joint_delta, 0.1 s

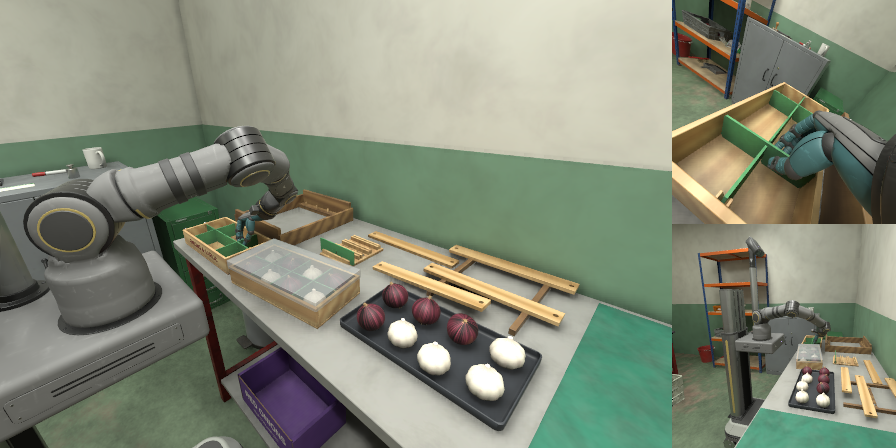R joints 23 72 57 86 -11 54 -70, 412 235 801, -36 5 -93, -10 99 9, 9, tips 13 28 104, 17 51 106, 4 50 105. Torso joints 522. Base. Camera 43 -596 1204, 62 69 -38, 73 -68 -4

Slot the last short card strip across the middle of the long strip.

R501498501501501501500503t500499500i500501500m500500500
